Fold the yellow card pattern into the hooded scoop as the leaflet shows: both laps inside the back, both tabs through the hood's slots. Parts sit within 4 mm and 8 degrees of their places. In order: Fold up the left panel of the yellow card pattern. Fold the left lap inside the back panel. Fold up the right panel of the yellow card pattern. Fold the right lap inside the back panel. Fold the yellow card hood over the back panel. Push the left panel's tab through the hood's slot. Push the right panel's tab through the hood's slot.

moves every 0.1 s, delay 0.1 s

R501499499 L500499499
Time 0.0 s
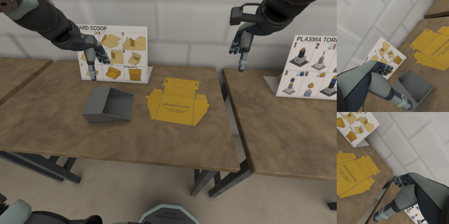C550 R548547341501600499509501600081t513490603i518589604m503590605r489590602e578510260 L446558346500600500491500400081t513510603i518411604m503411605r489410602e405521271 E505549

R501498499 L500498499
R500493498e500494501 L501493498e501494501
R500487498e500487501 L501486498e500486501
R501481498e500481501 L501481498e501481501
R501476499e498479501 L500477499e502479501
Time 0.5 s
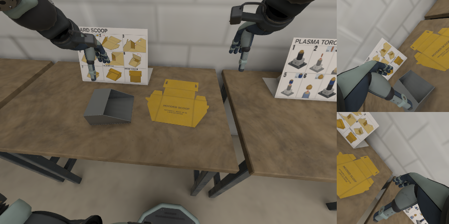C550 R548547341501600499509501600081t513490603i518589604m503590605r489590602e578511259 L446558346500600499491500400081t513510603i518411604m503411605r489410602e405521271 E505549

R500473499e496478501 L500473499e503477501
R500475499e497479501 L500475499e503478501
R500480499e500481502 L501479499e501480501
R501482499e501481502 L501481499e500481501
R501481498e500480501 L501480499e500480501
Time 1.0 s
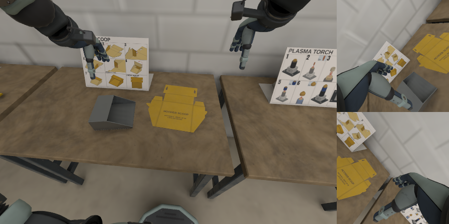C550 R548546341501600499509501600081t513490603i518589604m503590605r489590602e577511259 L446557346501600499491500400081t513510603i518411604m503411605r489410602e405521271 E505549

R501478498e499479501 L500478498e501479501
R500478498e499480501 L500478498e501479501
R500480498e499481502 L501479498e501480501
R500480499e499481502 L501479499e501481502
R501480499e499481502 L501480499e501480502
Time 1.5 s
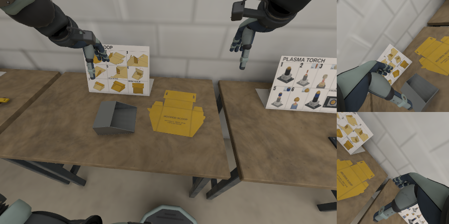C550 R548546341501600499509501600081t513490603i518589604m503590605r489590602e577511259 L446557346501600499491499400081t513510603i518411604m503411605r489410602e405521270 E505549

R501480499e500481501 L500481499e500480501
R501480499e500480501 L500480498e500480501
R500483498e502481502 L501482498e499481502
R500489498e503485502 L501488499e498486503
R501495499e502493502 L500495499e499493502
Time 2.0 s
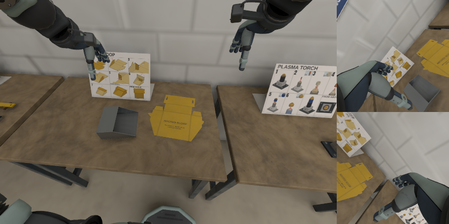C550 R548547341501600499509501600081t513490603i518589604m503590605r489590602e578510260 L446558346500600500491500400081t513510603i518411604m503411605r489410602e405521271 E505549

hold
hold
hold
hold
hold
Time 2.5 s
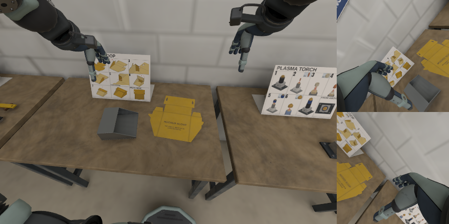C550 R548548341501600499509501600081t513490603i518589604m503590605r489590602e578510259 L445559346500600499491499400081t513510603i518411604m503411605r489410602e404521270 E505549

B504505498
B511515494
R498500501 B519526490
B525535487
B531542485
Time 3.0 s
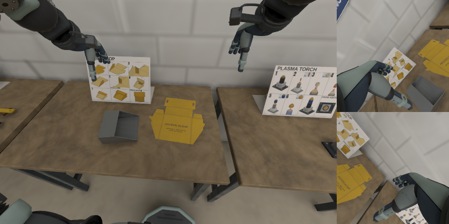C549 R547548342500600500509500600081t513490603i518589604m503590605r489590602e577510261 L445558347500600500491500400081t513510603i518411604m503411605r489410602e404521271 E505549

B534547483
B535548482
B534546482
B531542484
B526536487
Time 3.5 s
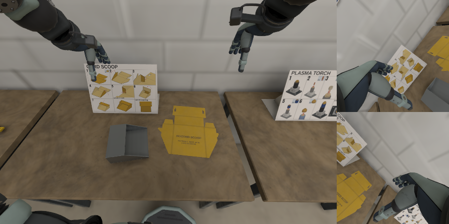C550 R548548341501600499509501600081t513490603i518589604m503590605r489590602e579510259 L446559346501600499491499400081t513510603i518411604m503411605r489410602e405521270 E505549

B520527490
B513517494
B506507497
B508501499
B519499500
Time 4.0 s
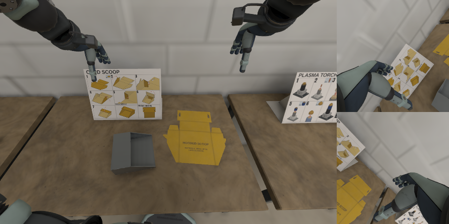C550 R549547340501600499509501600081t513490603i518589604m503590605r489590602e580510258 L446559346501600499491499400081t513510603i518411604m503411605r489410602e406520269 E505549

B531499501
B538500501
B541500500
B538500500
B529500500
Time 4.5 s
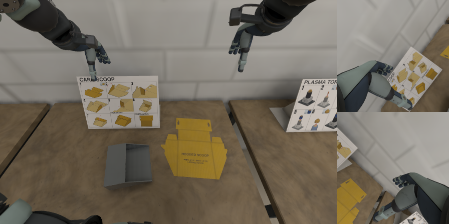C550 R548548341501600499509501600081t513490603i518589604m503590605r489590602e578510256 L446559347501600499491499400081t513510603i518411604m503411605r489410602e405521267 E505549

B516500500
hold
hold
hold
hold
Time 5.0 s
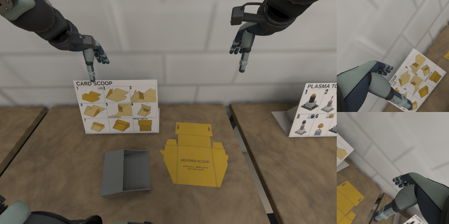C549 R548547340501600500509500600081t513490603i518589604m503590605r489590602e578510260 L445558345501600500491500400081t513510603i518411604m503411605r489410602e404521271 E505549

hold
hold
hold
hold
hold
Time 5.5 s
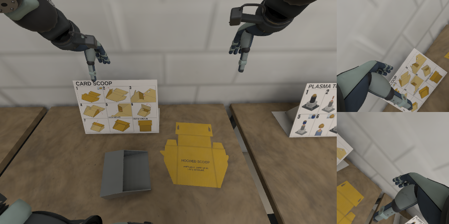C550 R548548341501600499509501600081t513490603i518589604m503590605r489590602e578510259 L445559346500600499491499400081t513510603i518411604m503411605r489410602e404521270 E505549

hold
E493503
E473513
E447524
E431532
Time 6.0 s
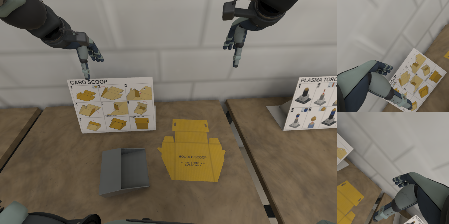C551 R541547344501600499503501600081t513490603i518589604m503590605r489590602e576509265 L438558343501600499497499400081t513510603i518411604m503411605r489410602e402520265 E502551

E436529
hold
hold
hold
hold
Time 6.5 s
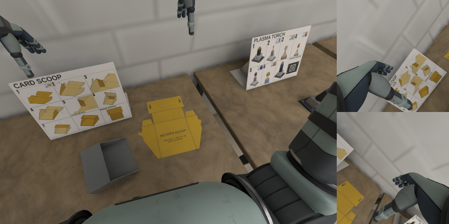C558 R511545353501600500478501597081t513490603i518589604m503590605r489590602e565507285 L412556326501600500522500403081t513510603i518411604m503411605r489410602e397518241 E487558

hold
hold
hold
hold
Li499500500m500508500r500503501
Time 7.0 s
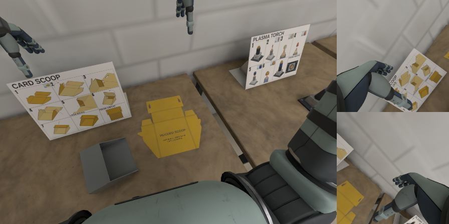C558 R511545353501600499477501597081t513490603i518589604m503590605r489590602e565507285 L412556326501600500523499403081t513510603i518411604m503411605r489410602e397518241 E487558

Li497500500m500529494r500520500
Li496500500m501546476r501549484
Li496500500m502541464r502550462
Lm503522468r502531458
Lr501508471
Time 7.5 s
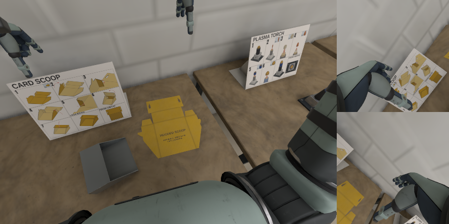C558 R511545353501600499477501597081t513490603i518589604m503590605r489590602e565507285 L412556326501600500523499403062t513510603i513411604m505461576r491464576e397518241 E487558

hold
Lm500500496r500500495
hold
Ri499500500m500492500r500497501
Ri497500500m500471494r500480500
Ri496500500m501454476r501451484
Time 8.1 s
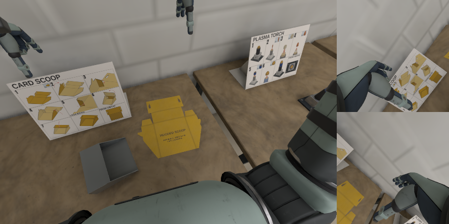C558 R511545353501600499477501597081t513490603i517589604m503584605r489588603e565507285 L412556326501600500523499403061t513511603i513411604m505463563r491467556e397518241 E487558

Ri496500500m502459464r502450462
Rm502478468r502469457
Rr501492474
Rr501499490
Rm500500496r500500495
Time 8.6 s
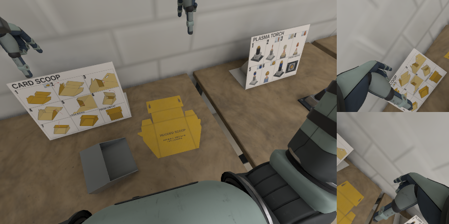C558 R511545353501600499477501597061t513490603i513589604m505536566r491533560e565507285 L412556326501600500523499403061t513511603i513411604m505463563r491467556e397518241 E487558

R501502498500499500500t500502501i500494502 L502502499500501500500t500498501i500507502
R503510496500496500500t500505501 L507509499501504500500t500494501i500510498
R505522494500491500500m500500499r500501499 L512519499502507501500t500492500i500512493
R507537491500485500500t500505501i500496501 L520533500503512501500t500490496i500510489
R509548489500481501500t500499500i500502499 L526543501503516501500t500491494i500504493
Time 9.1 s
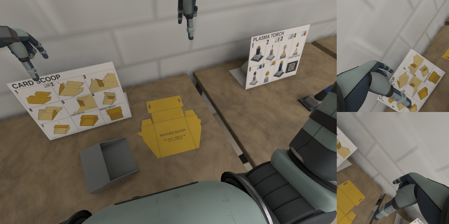C558 R512552351501600500468501595054t513493604i513583606m505537563r491534556e575512287 L416563326500600502515502401048t513505604i513425600m505463563r491467556e393522241 E487558

R510553487500479501500t500501500i500501499 L529548501504517501500i500503494
R511554487500479500500t500506501i500494501m500500499 L529549501504518501500i500503496
R510555486500479500500t500499500i500499500m501500500 L528549500504518501500t501502491i500502497
R509556486500478500500t500499500i500501500m501500500e530538511 L528550500504518501500t499501491
R510555486500478500500m500500501 L528550500504518501500t499498493
